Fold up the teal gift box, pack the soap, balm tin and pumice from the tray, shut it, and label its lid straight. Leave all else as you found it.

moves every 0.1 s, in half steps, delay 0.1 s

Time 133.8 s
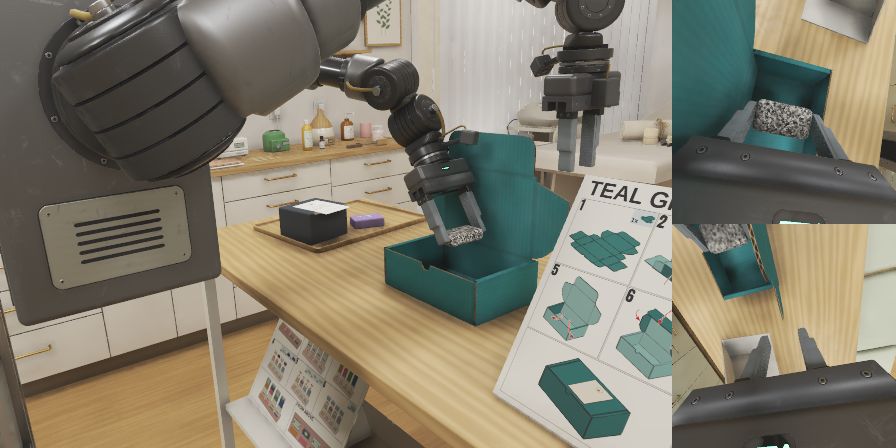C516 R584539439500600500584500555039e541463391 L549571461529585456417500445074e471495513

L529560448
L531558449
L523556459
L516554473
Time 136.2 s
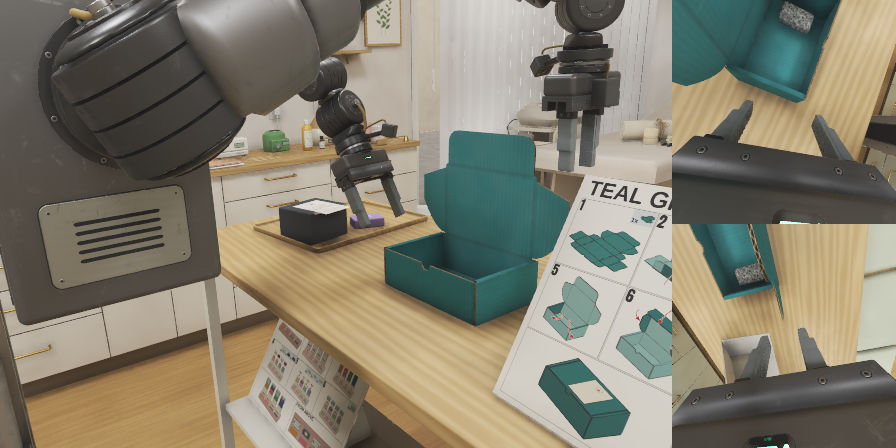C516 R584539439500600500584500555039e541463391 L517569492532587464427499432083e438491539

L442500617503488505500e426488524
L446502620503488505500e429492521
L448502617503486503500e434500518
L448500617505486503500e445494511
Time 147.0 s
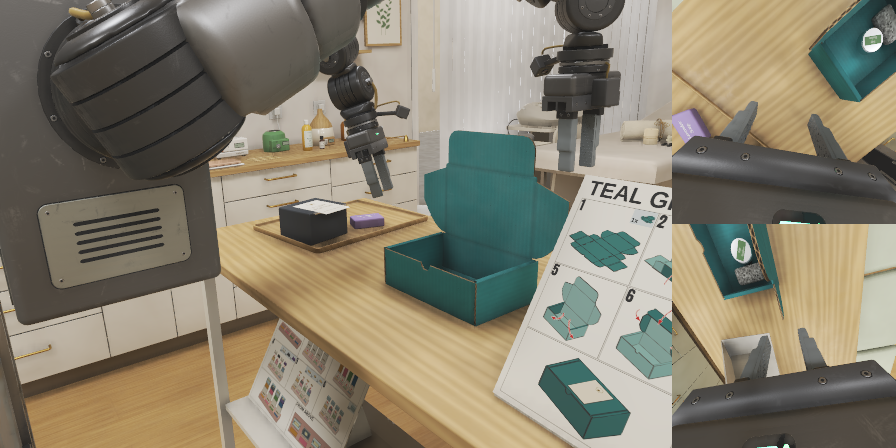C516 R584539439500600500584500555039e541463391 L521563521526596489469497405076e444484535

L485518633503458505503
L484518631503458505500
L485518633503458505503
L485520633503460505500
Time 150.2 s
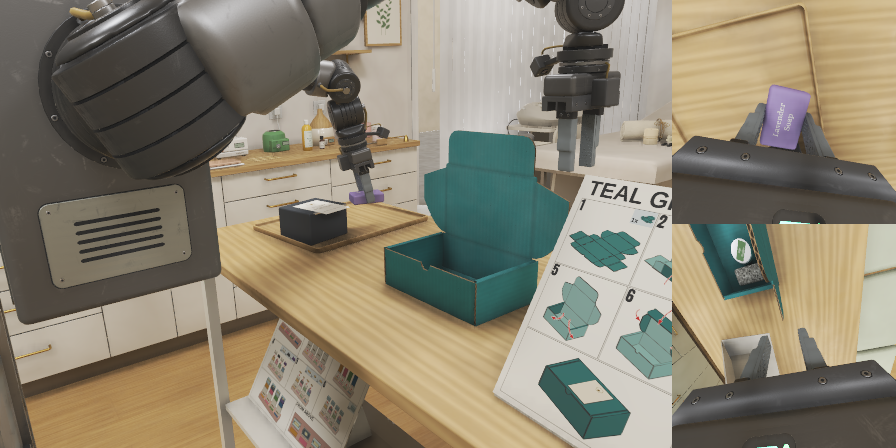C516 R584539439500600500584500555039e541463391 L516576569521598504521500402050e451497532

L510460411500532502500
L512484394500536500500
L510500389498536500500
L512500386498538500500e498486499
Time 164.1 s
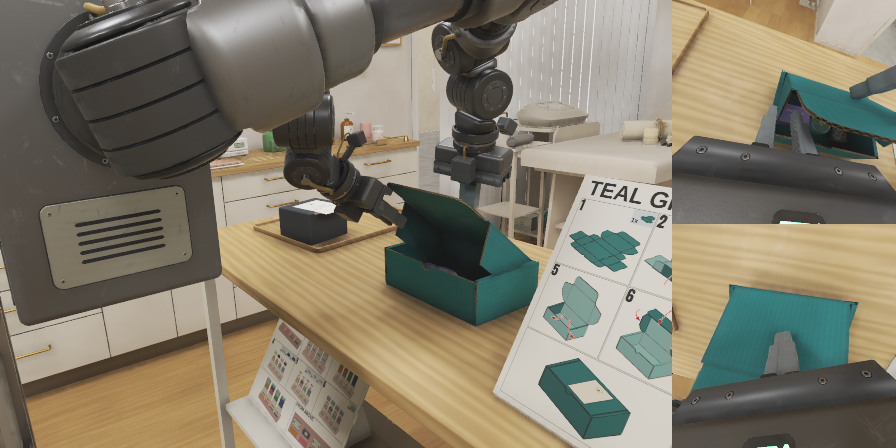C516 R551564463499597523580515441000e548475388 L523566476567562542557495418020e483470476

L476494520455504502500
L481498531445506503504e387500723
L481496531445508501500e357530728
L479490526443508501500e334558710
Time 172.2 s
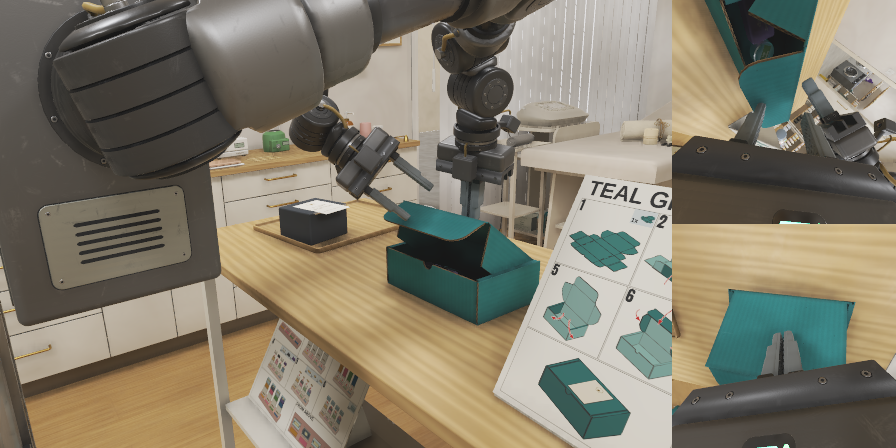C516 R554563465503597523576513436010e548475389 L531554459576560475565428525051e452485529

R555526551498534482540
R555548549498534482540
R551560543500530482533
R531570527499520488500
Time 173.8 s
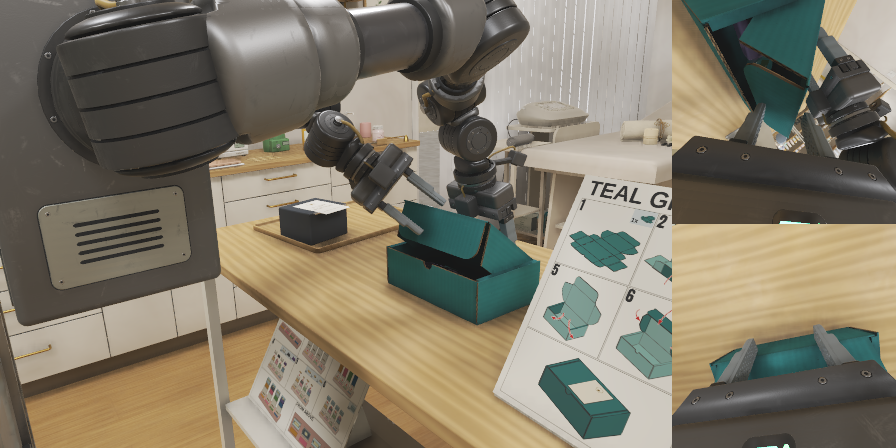C516 R566582476526595517554501416079e538490408 L537562463575560474565429525051e453492530

L510510508502500500495
L500518500
L493524496500498500490
L488528493
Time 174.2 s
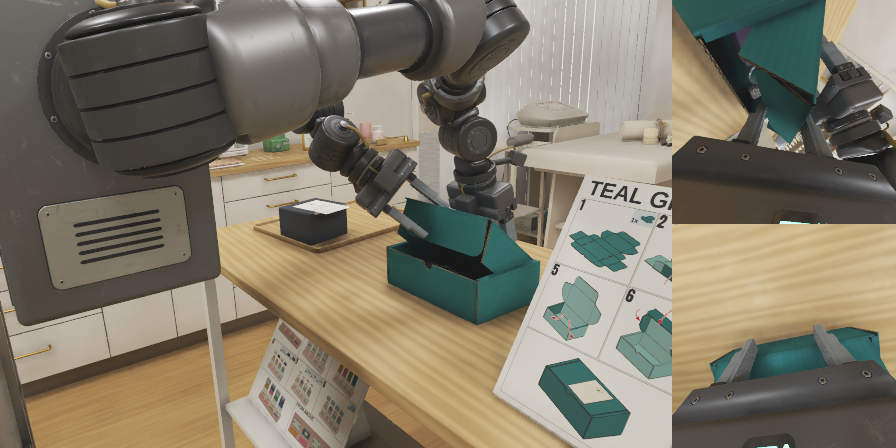C516 R566582476526595517554501416079e538490408 L539565464576560474565429525043e453494530

L488528495
L488528495502500500500
L491524496
L493514498
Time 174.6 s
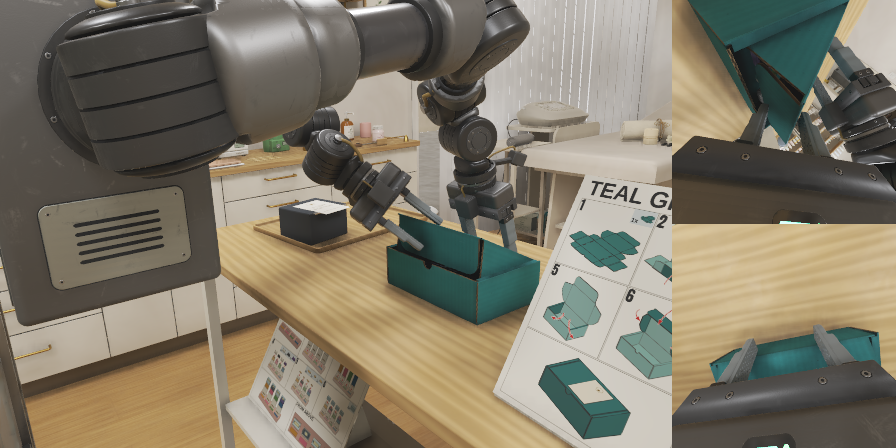C516 R566582476526595517554501416079e538491408 L536570463576560475565428525043e453500530

hold
hold
hold
L497500495489494513506e510478491
L491500490477488526513
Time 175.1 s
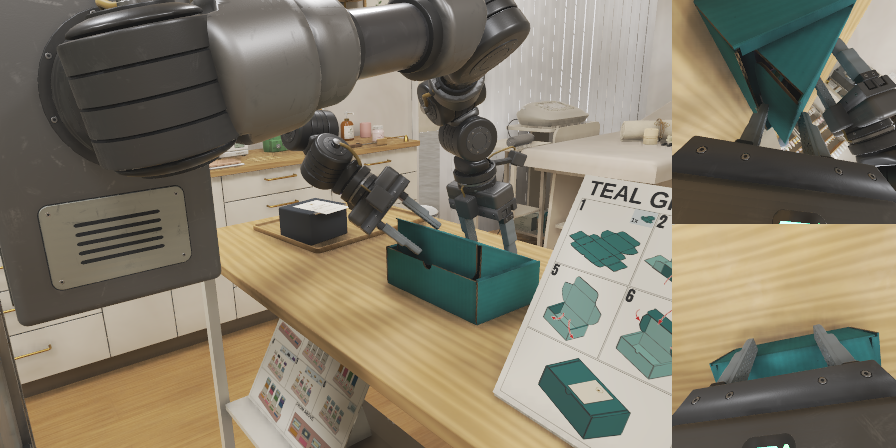C516 R566582476525595517554501416079e538490408 L536571462576560475565428525043e453501530

L490496486471486534500
L490498484474488531500
L488508486482492521500
L487524491
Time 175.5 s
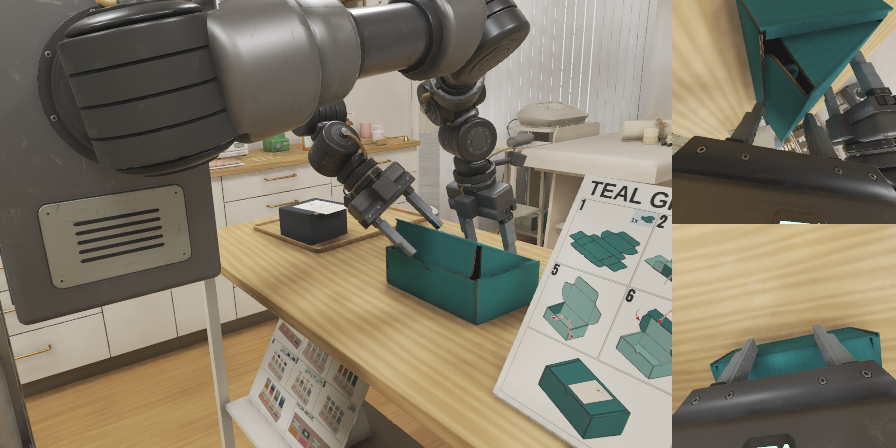C516 R565582476525595517554501416079e538491408 L534571461567568471573445540056e456495528

L490534492
L490536494
L493534496e504524499
L495530497e506518499
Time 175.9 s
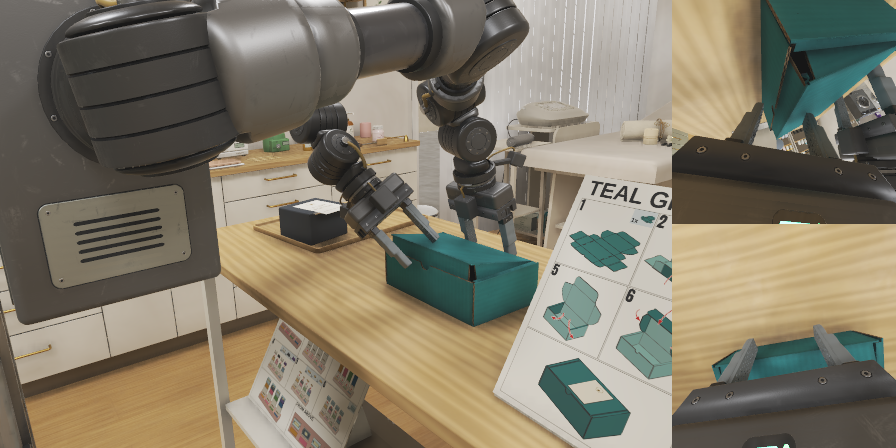C516 R565582476525595517554501416079e538491408 L532576458564570468575452545056e456500528

L498522499
L500514498
L500508500
hold
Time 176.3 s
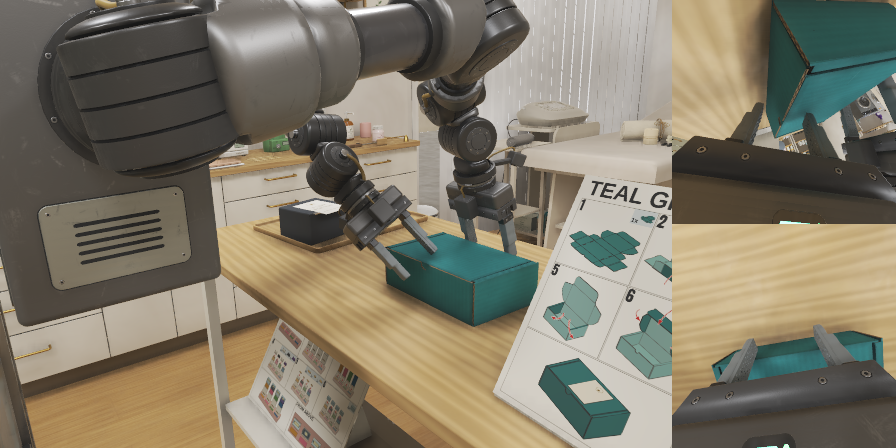C516 R565582476525595517554501416079e538491408 L531581458564571469575452544056e457503528

hold
hold
R500490500e500492500 L500492500e500488500
R500474500e500476500 L500476500e500472500
R500458500e499460502 L500456498e500458500
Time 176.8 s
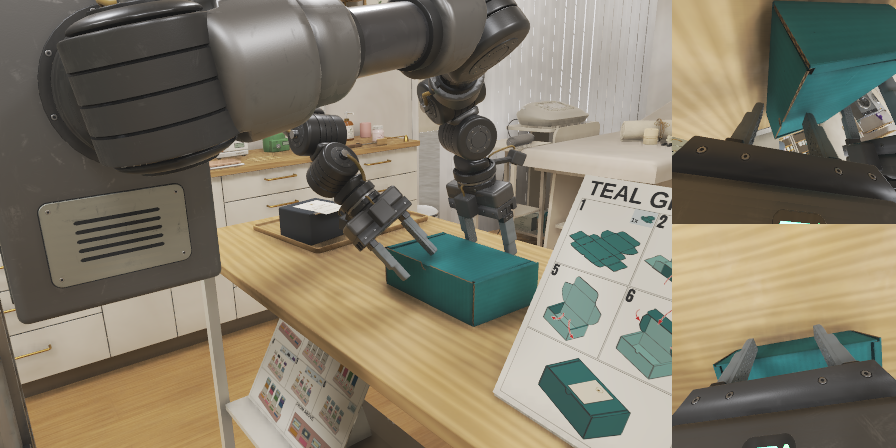C516 R565580476525595517554501416079e538490408 L531580458563571469576452544056e457502528

R500448498e498450500 L500446498e500450500
R498452499e500456500 L500452498e500454500
R498456500e500458500 L500456500e500456500
R500460500e500460502 L500458500e500458500
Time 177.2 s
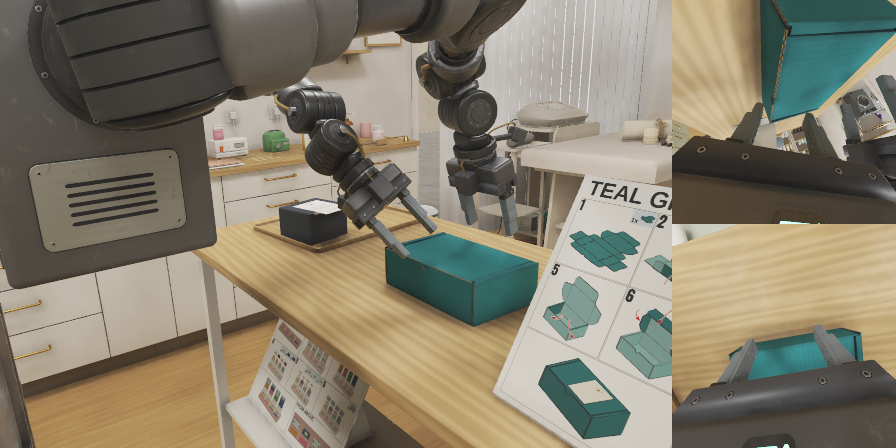C516 R565570476525595517554501416079e538481408 L531570458563571468576452544056e457493528

R502460500e500458502 L500460502e500458500
R500468498e500466502 L500468500e502466500
Re500482502
hold
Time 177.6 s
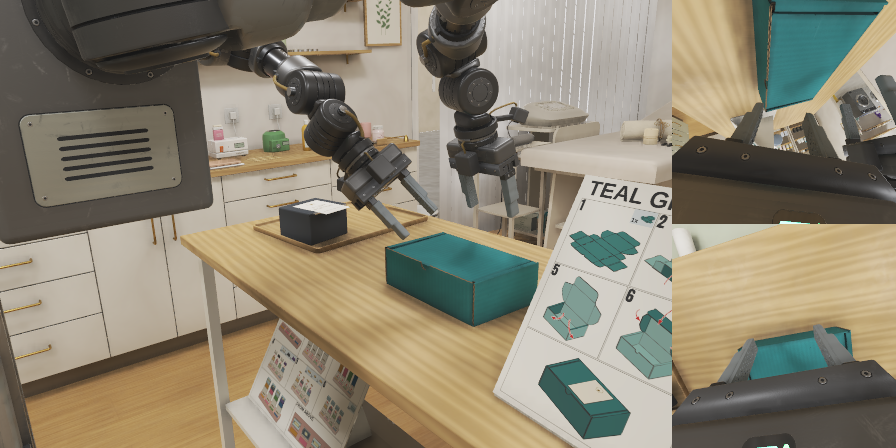C516 R566563476525595517554501416079e538472408 L531563458563571469576452544056e457485528

hold
hold
hold
R500496500
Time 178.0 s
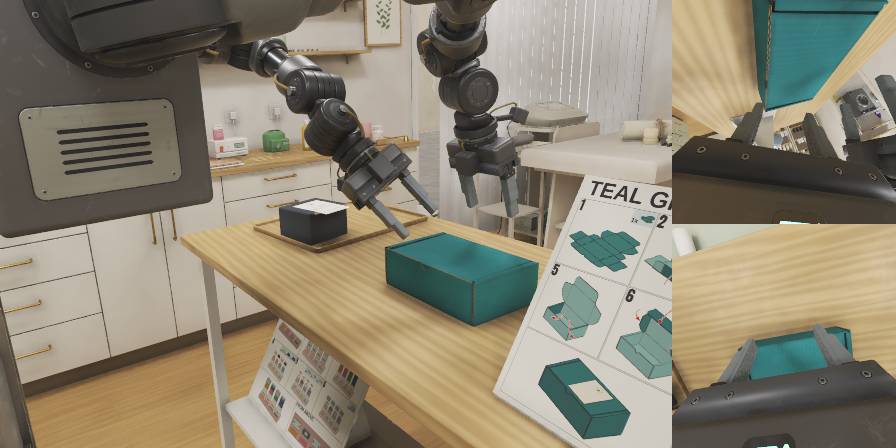C516 R565563476525595517554500416079e538472408 L531563458563571469576452544056e457484528

R502494493505500505495 L485492516
R509490477516500515500 L457484551
R501490485528500530484 L430480578500500500495
R469496526541498544500 L414480578e394482562
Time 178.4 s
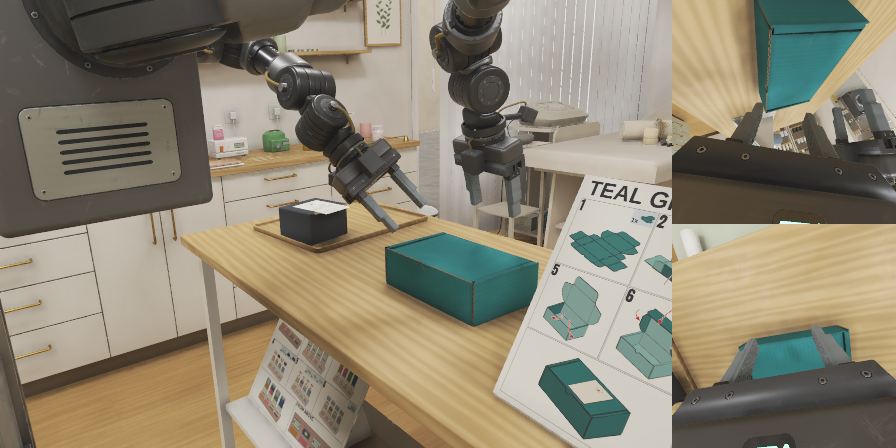C516 R567562473519595524554510416068e542471403 L526561465563571469576452545056e452483532

R441502563550498554489 L407480574500500500491e388484556
R431504580555498557500 L402482571e380488549
R431500582555498557490 L400486571500500500495e370490541
R434498577555498557500 L401486569
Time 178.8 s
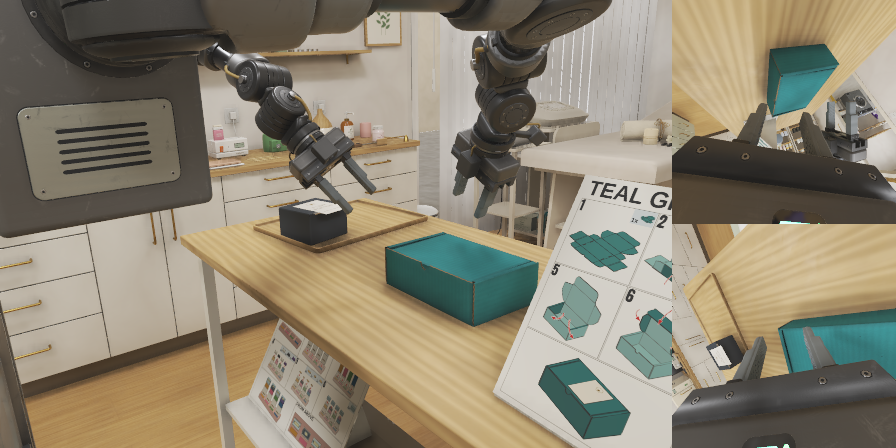C516 R555562486485582555542556429046e552482390 L506557480564571469575452545042e428480544

R447498560546498547500 L403486566500500500496
R473498531527500526500 L403484566
R490498511 L399486567500500500495
L399484567
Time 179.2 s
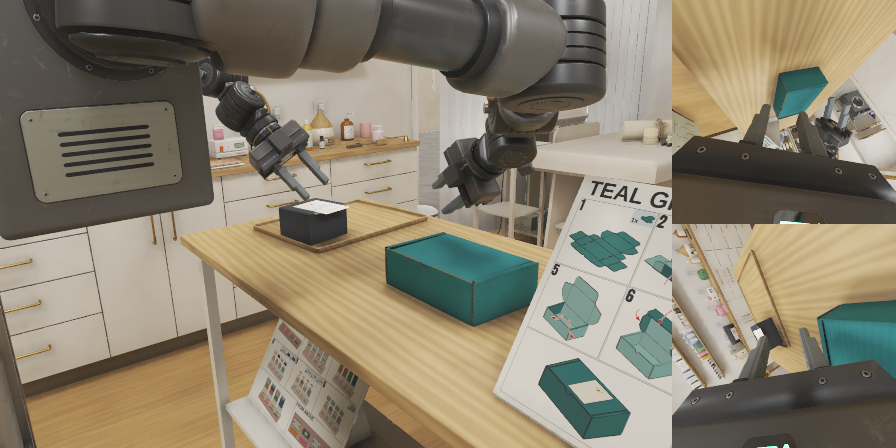C516 R547562496466559573525580446042e552500386 L489554493564571469575452545038e398480549

L419486556
L458494529
hold
hold
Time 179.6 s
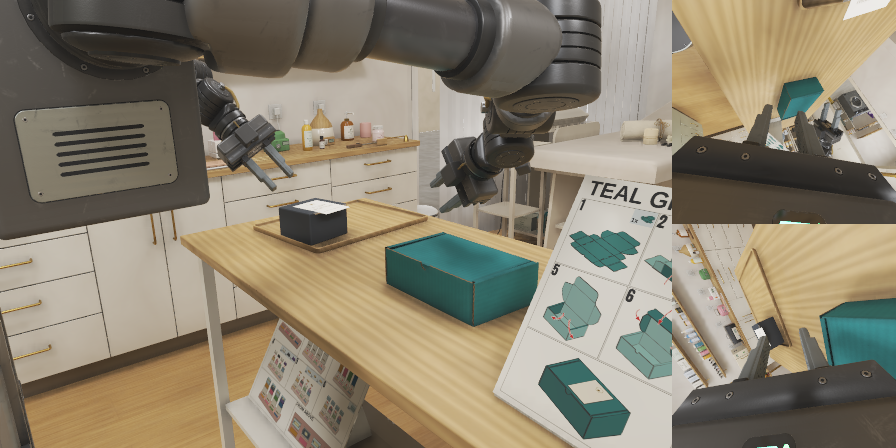C516 R546562496466559573525581447042e552501386 L472552504564570469575451545033e373482546

hold
hold
hold
L496498501
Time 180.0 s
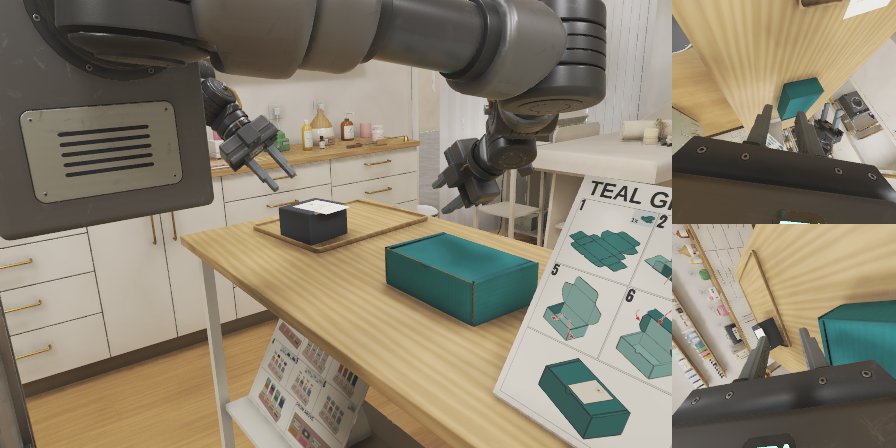C516 R547562496466559573524581447042e552501386 L473552503564570469575452545033e373481546

R498498499 L497500505
L497500505
hold
R498500500 L498498500
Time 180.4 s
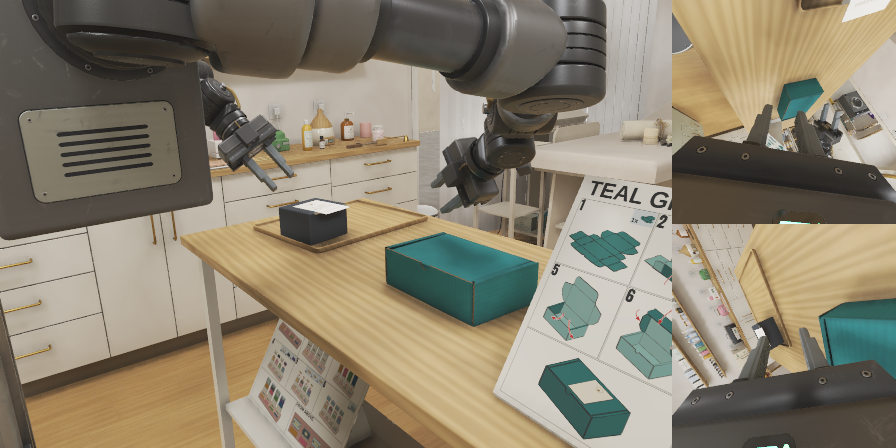C516 R546562496466559573524581447042e552501386 L472552504564570469575452545033e372482546

hold
hold
hold
B500500504
L500500500 B500500516
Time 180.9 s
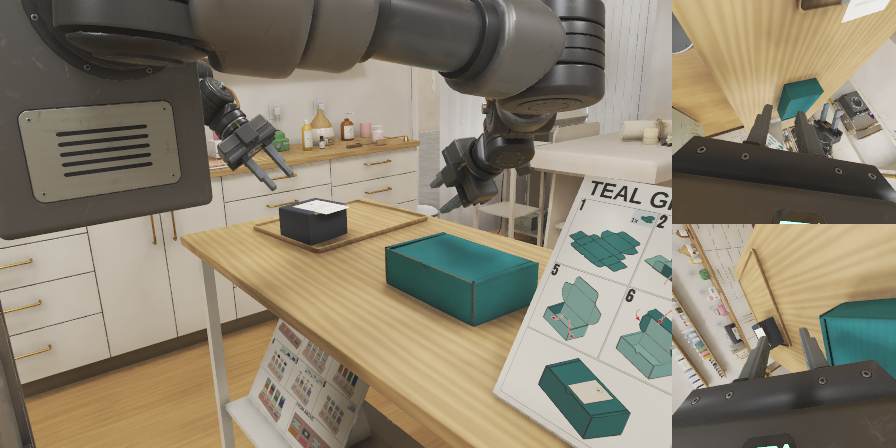C516 R546562496466559573524581447042e552501386 L472552504564570469575452545033e372482546

B500500534
R495498503 L495500503 B500500550
B500500561
R493498504 L495500503500500500500 B500500565
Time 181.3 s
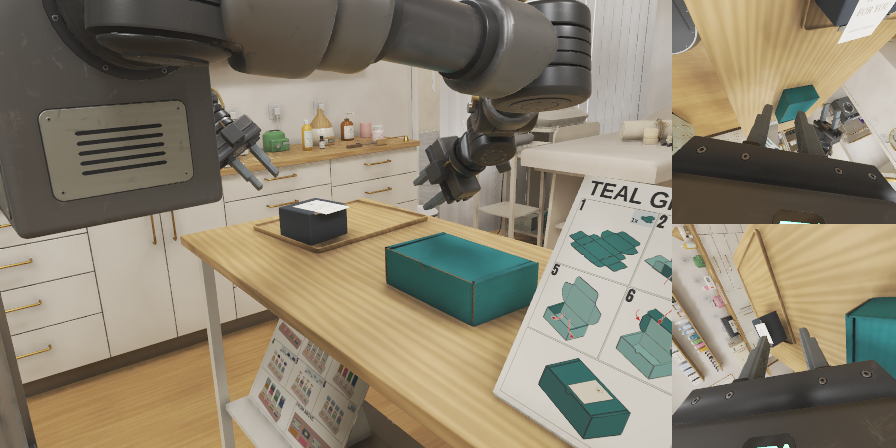C516 R536562507459558570529581449042e552501398 L462552509566571475571452551033e358482541

B500500565
B500500561
R503500497 B500500550
B500500535
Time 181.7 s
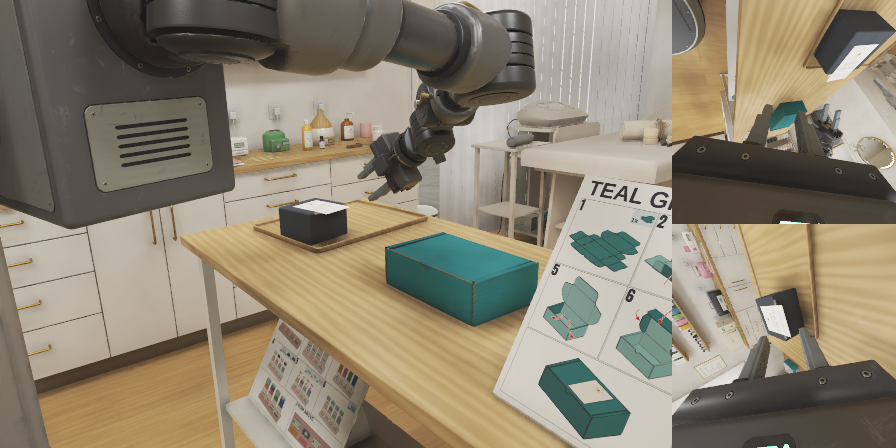C516 R510562528446559561539581456042e547501424 L437552515570571488560452564033e330482526

R504500499 L503500497 B500500518
R506500499
R507500496 L506500499
hold
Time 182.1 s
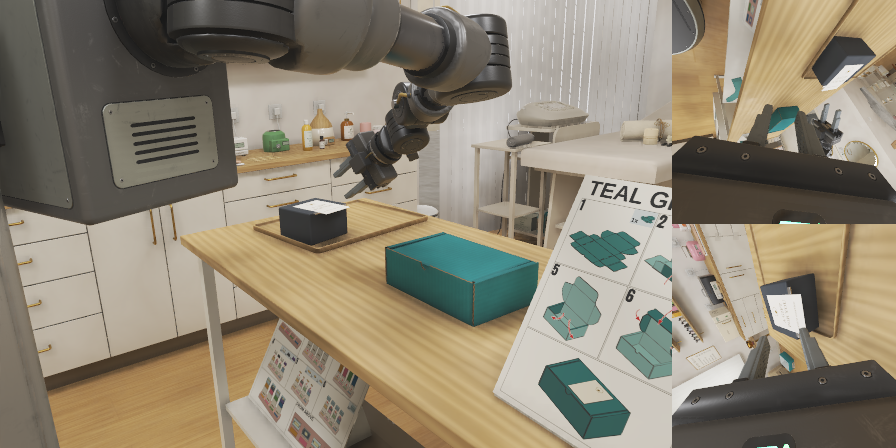C516 R500562534442559557542581458042e545501433 L428552516571570493555452568033e321482520

hold
hold
hold
hold
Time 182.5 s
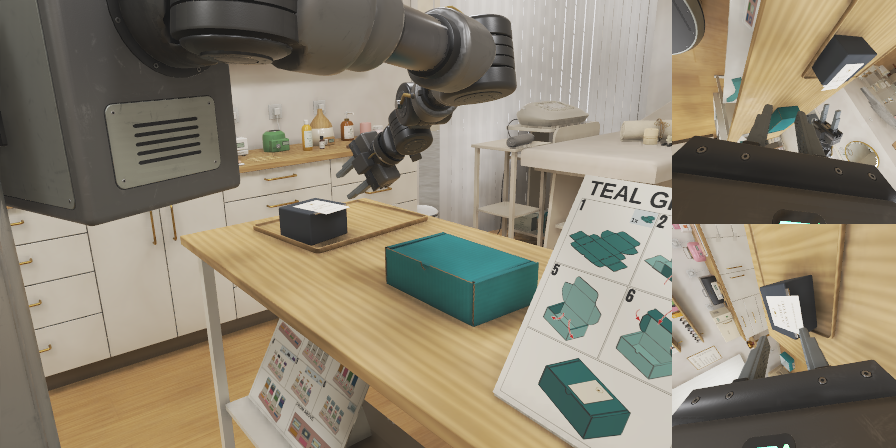C516 R502562534442559557541581458042e545501433 L429552516570571493555452568033e321482520

hold
R489530515
R474558531
R465562535
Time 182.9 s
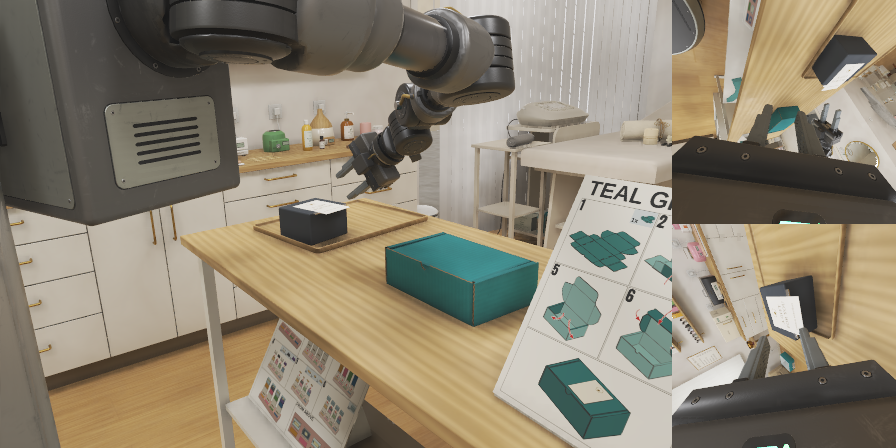C516 R501563535443558557541581459042e544502434 L429552516570571493555452568033e321482520

R469546534
R472532529
R477520524500500500495
R485506514
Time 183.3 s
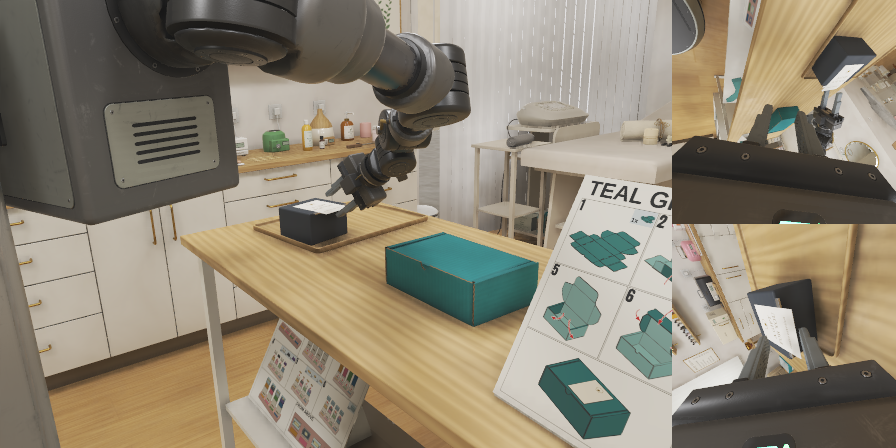C516 R495574542442559557541581458042e532509441 L429552516570571493555452568033e321482520

R493496506502500500482
R500492500
R507492494500502500476
hold
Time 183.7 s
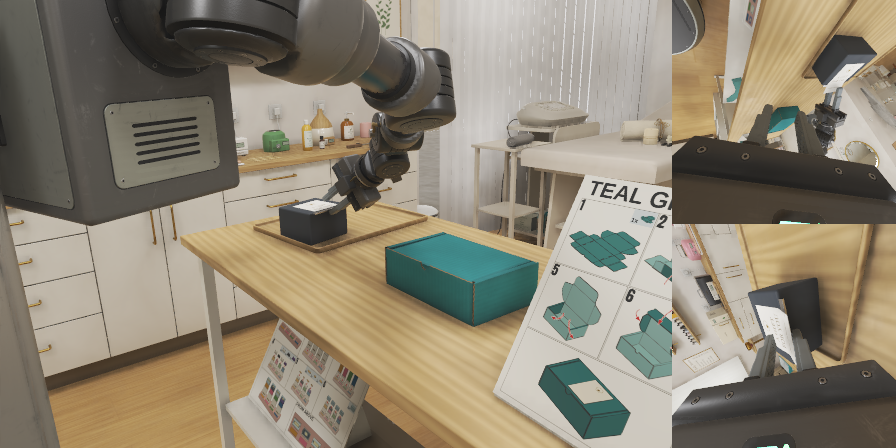C516 R493574544442558557541581459024e529509443 L429552516570571493555452568033e321482520

R501496498500500500500
hold
R500496500
R498482500
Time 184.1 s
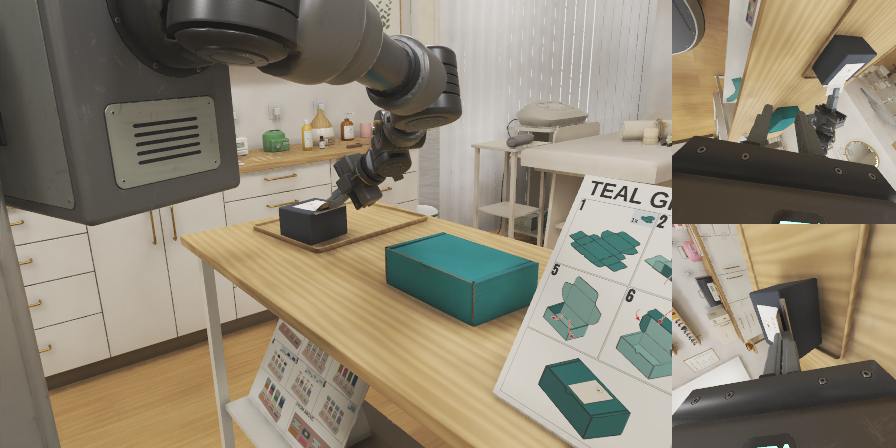C516 R493574543442558557541581459000e530509442 L429552516570571493555452568033e321482520

R497464503
R493452506
R492448508
R483446514
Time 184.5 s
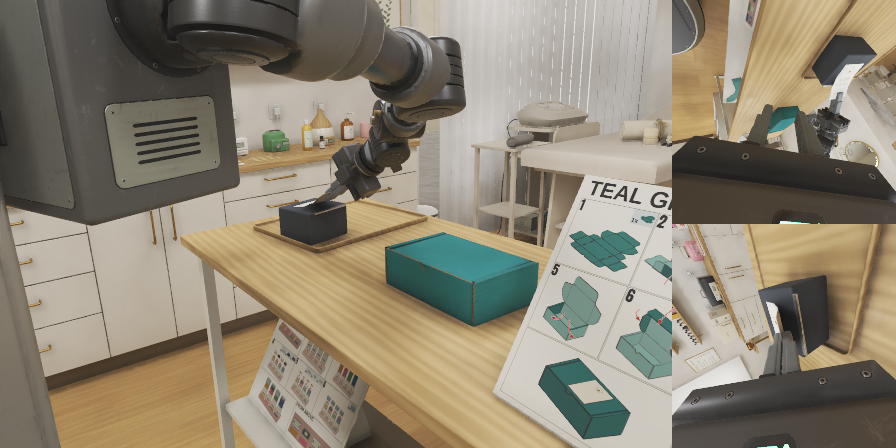C516 R493569544442558557541581459000e532505442 L429552516570571493555452568033e321482520

R478442522
R476434522
R482430519500504500500
R490438509500524500500
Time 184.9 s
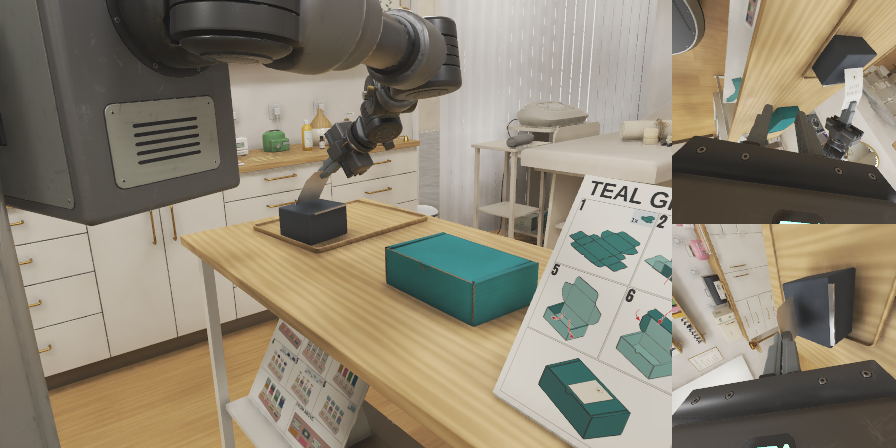C516 R489555548442558557541581459000e530498445 L429552516570571493555452568033e321482520

R499456496500546500500
R507470486500560500500e547498466
R510478483502564500500e531498476
R510480483502566500500e512498491
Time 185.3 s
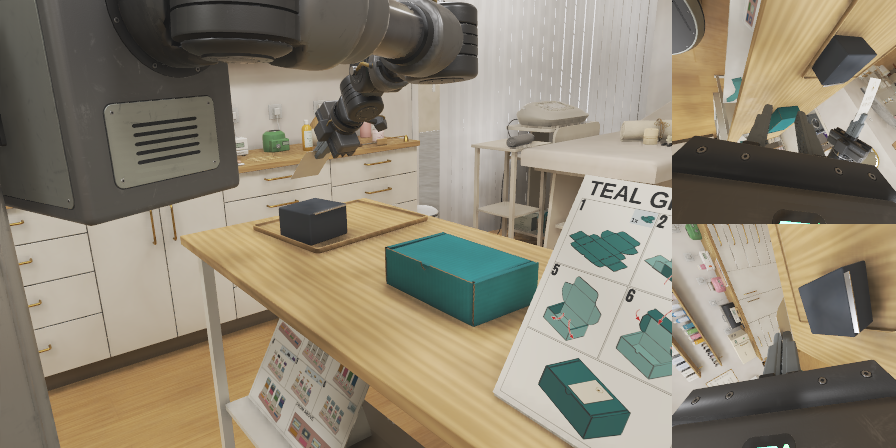C516 R488546548460559570529581449000e537494441 L429552516570571493555452568033e321482520

R508484484500566500500e488498509
R508484482500568500500
R510484481502568500500
R511484479502568500500
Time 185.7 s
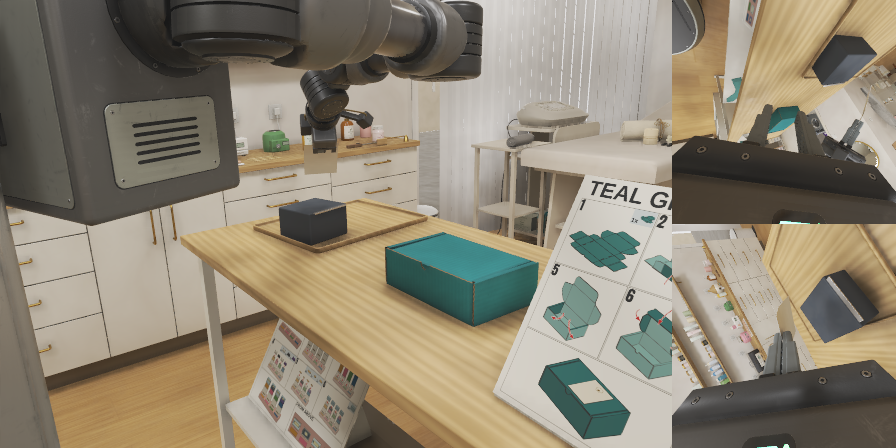C516 R490542545492558581505581442000e536494441 L429552516570571493555452568033e321482520

R509484477500564500500
R505490485500542498500
hold
hold
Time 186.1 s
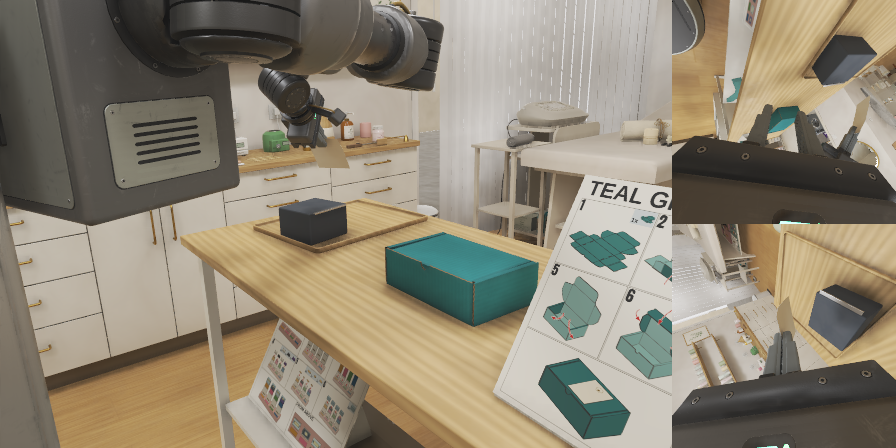C516 R491539540527557577479582446000e523497449 L429552516570571493555452568033e321482520

R504502499
hold
hold
hold
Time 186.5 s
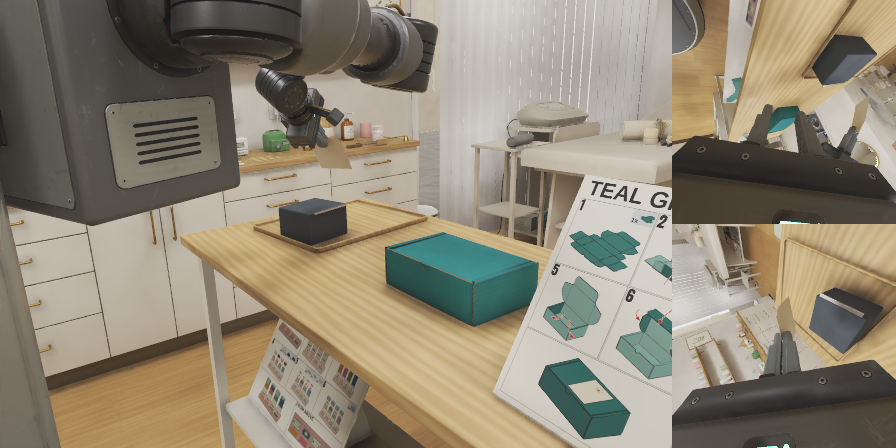C516 R492539540531557576478582447000e522497449 L429552516570571493555452568033e321482520

R500502502
hold
hold
hold
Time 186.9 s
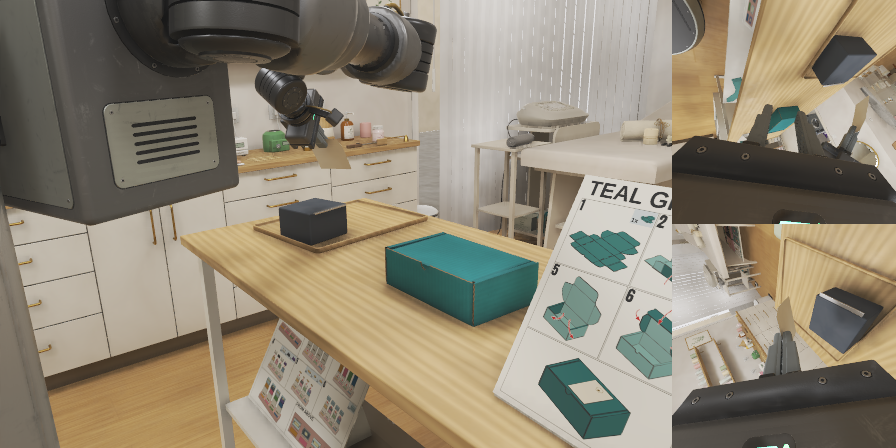C516 R492539540531557576478582447000e522497449 L429552516570571493555452568033e321482520

hold
hold
B499500497
B498500488
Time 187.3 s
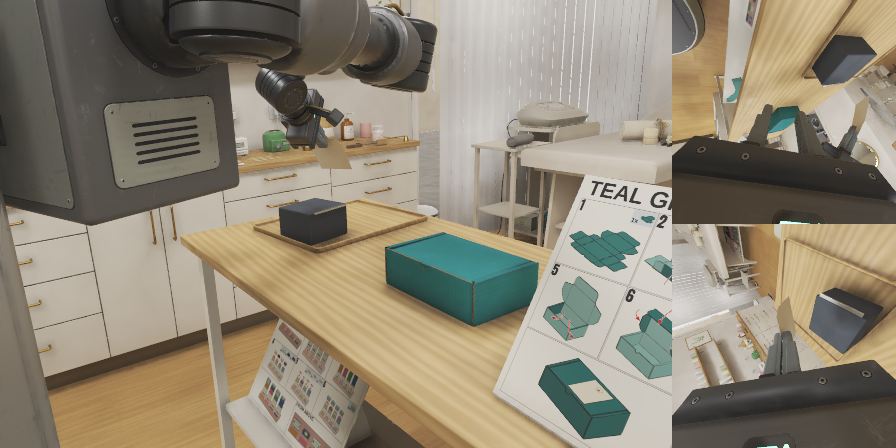C516 R492539540531558576478582447000e522497449 L429552516570571493555452568033e321482520

B496500474
R503500497 B493500460
L505498497 B491500449
R505498495 B490501441
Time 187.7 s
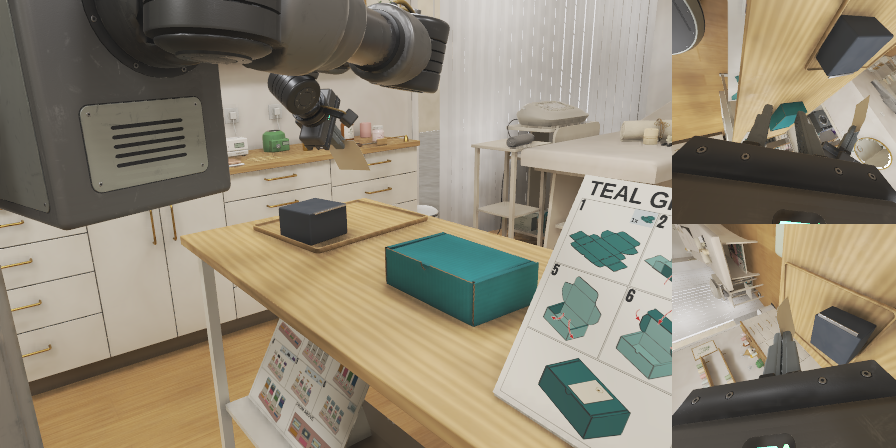C516 R504539531537558573474582449000e525497441 L439552513570571486561452563033e329482525

B489501433
L502500500 B487501428
R500500498 B487501426
R500500498500502500500 L500500498 B487501426
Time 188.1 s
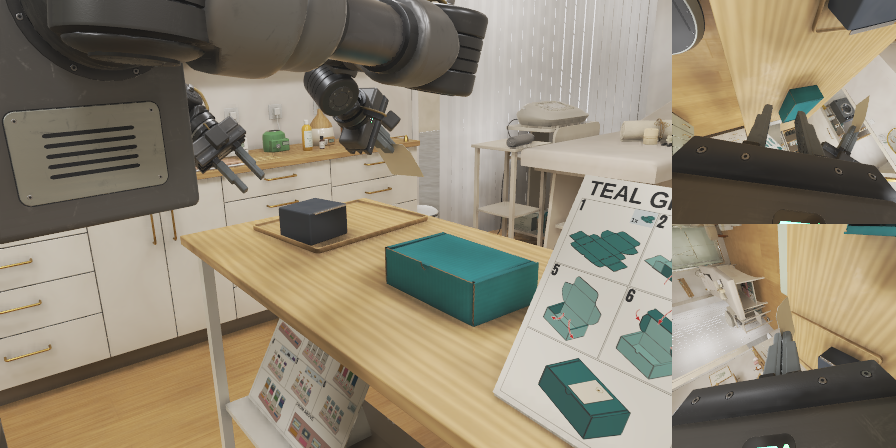C516 R528539507551558564464582455000e530497415 L461552502565571472573452549033e355482537

B488501429
B488501433
R498498500 B490501441
B491501451
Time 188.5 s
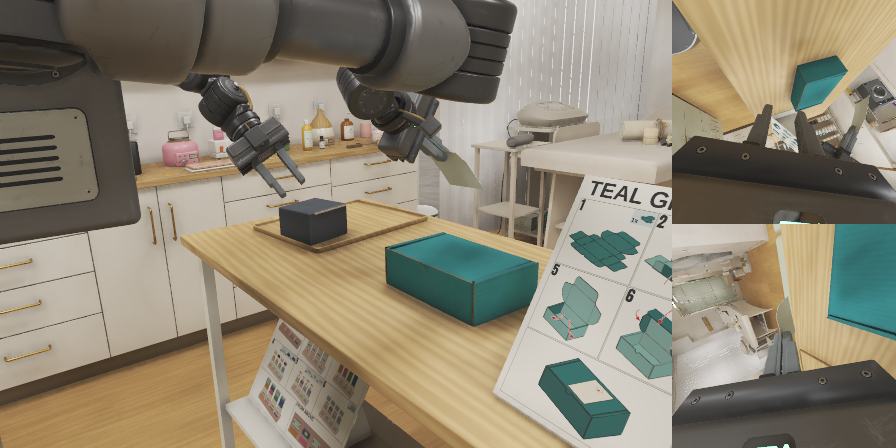C516 R545539480563558552456582463000e529497386 L478552488559571461581452534033e385482543

B493500462
R497500503 B496500474
L497500503 B498500487
R499502504
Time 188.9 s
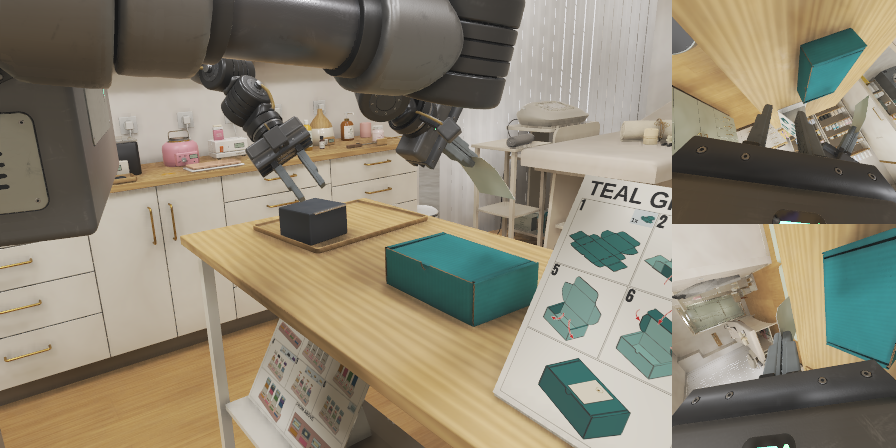C516 R552539461569558544451582469000e525497371 L488552477553571454584452524033e401482543

hold
R499500502
hold
hold
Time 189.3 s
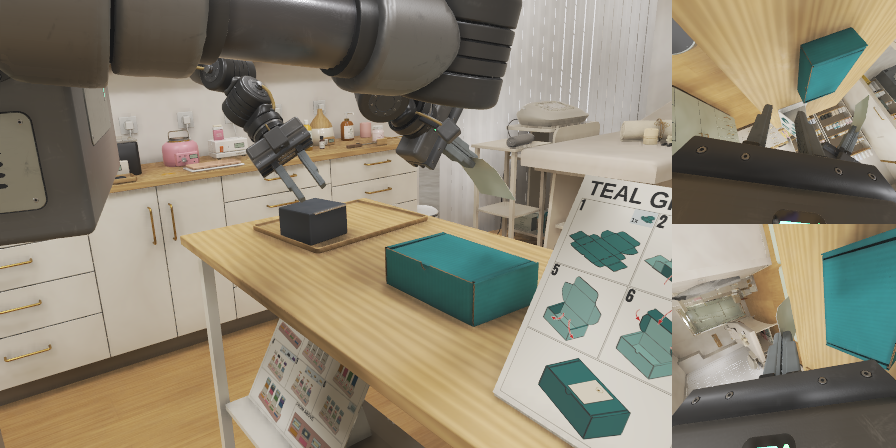C516 R552539461569558544451582469000e525497370 L487552478553571453584452524033e402482543

hold
hold
hold
L526502498514522488497
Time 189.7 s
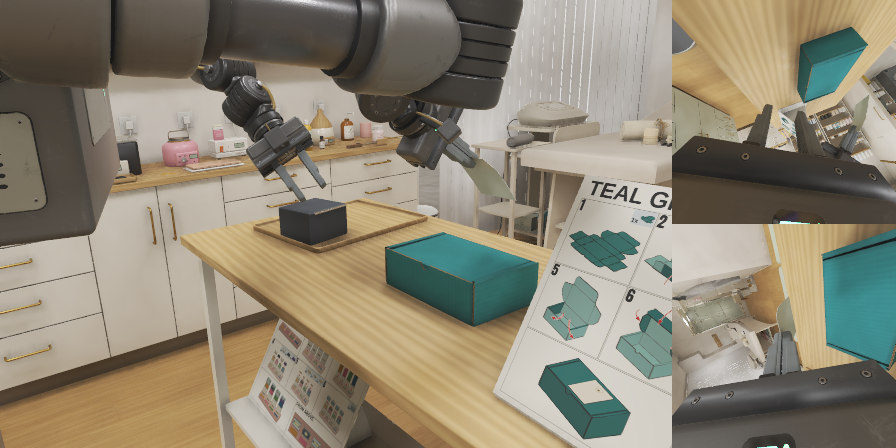C516 R552539461569558544451582469000e525497370 L488552478553571454584452524033e402482543

L552506494527546477494
L566510492532556472500
L568510494534556471496
L567508494534556471500
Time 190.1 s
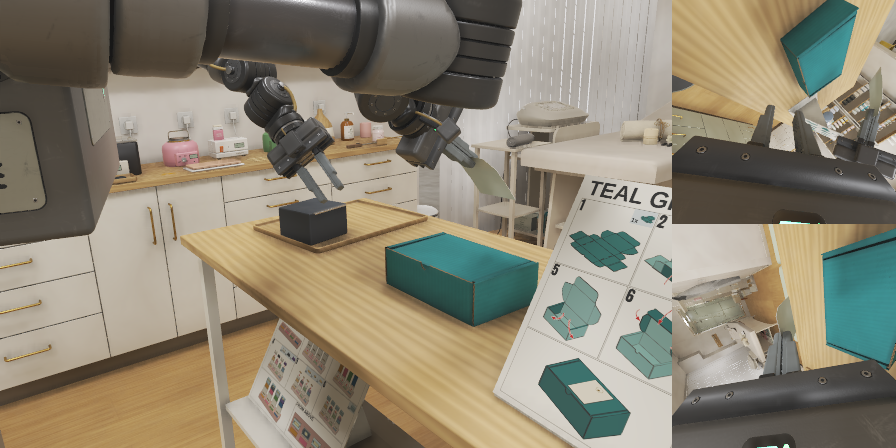C516 R552539461569558544451582469000e525497370 L496553477550571451580440494027e412480543

R498504499 L563506495534556471497e578482483
R495532497 L563506495532556470500e575484480
R495562495500502500500 L565508495534556469496e573482478
R497580495500504500500 L565510495534556471500
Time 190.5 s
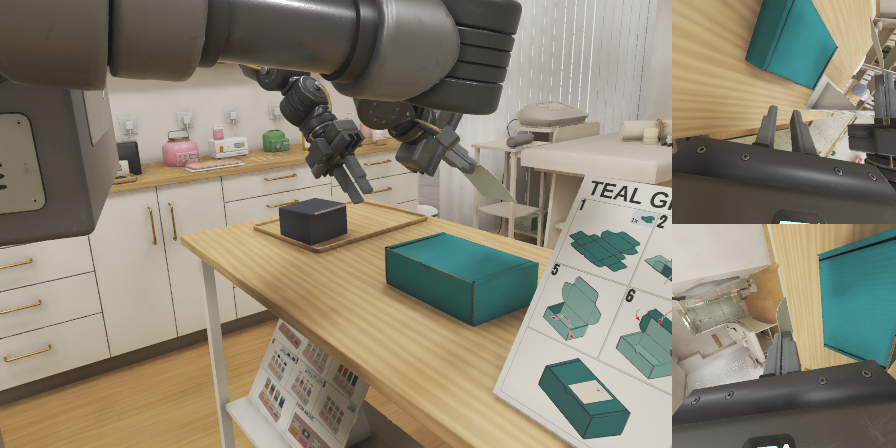C516 R552544461569558544451582469000e525498370 L511555476544573448550432446016e428478539

R497578495 L565508497534556471497
R487566491 L563510497534556471500
R480548486 L563508497532554472497
R474536486 L565508495534556469500e565496464
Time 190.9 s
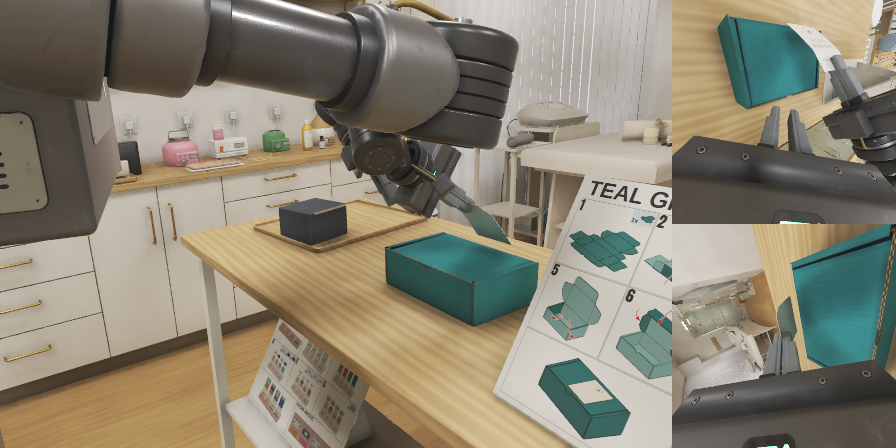C516 R551557460570558542451582470000e524506369 L523557475539577450514441421013e443475533

R475534483 L565508495534556469500e563498462
R478532485 L565510497534556471500
R481534488 L566508499534556471497
R483538490 L565508497534556469500e559502453
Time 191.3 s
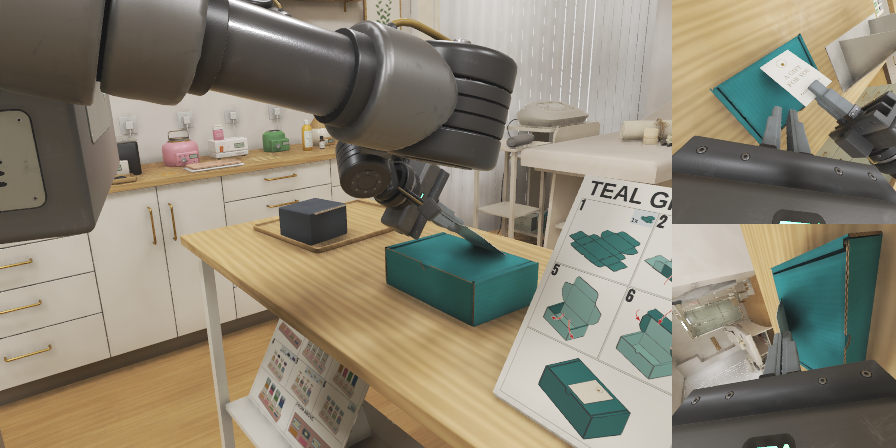C516 R545565457570557542451582470000e523510367 L538559474536581454464466413003e457474525

R486538491 L565510495532554472495e553504454
R488538495 L565522487529550475500
R493536498 L562534475524540480500e557526445
R497526497 L550552461515524486500e550550449
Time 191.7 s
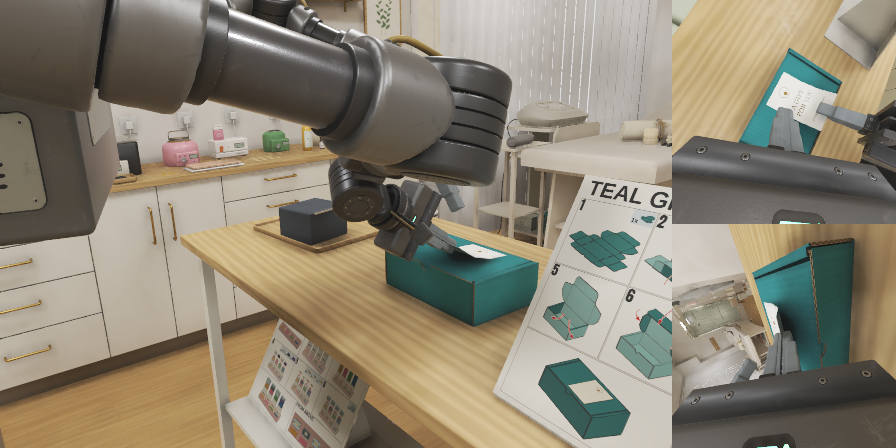C516 R543573455570557542451582470000e523514366 L552563472535584458430494429000e469474515

L538562454
L524560461
R500498500 L514552474
L507534488
